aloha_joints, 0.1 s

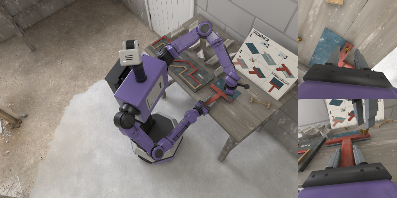R joints 40 13 97 93 -12 13 48, 421 232 868, 35 92 -17, 93 -36 0, 37. L joints 127 50 37 104 84 69 24, 526 293 914, 13 1 -99, 3 -100 -1, 44. Torso joints 742. Base. Camera 577 -523 2266, -35 36 -87, 86 49 -14
[2.221, 0.876, 0.644, 1.814, 1.463, 1.199, 0.425, 0.47, 0.703, 0.224, 1.701, 1.626, -0.212, 0.234, 0.839, 0.40, 0.742, 0.000, 0.000, 0.000]

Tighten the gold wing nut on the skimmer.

[2.177, 0.811, 0.669, 1.699, 1.584, 1.318, 0.252, 0.47, 0.703, 0.224, 1.701, 1.626, -0.213, 0.234, 0.839, 0.00, 0.742, 0.000, 0.000, 0.000]
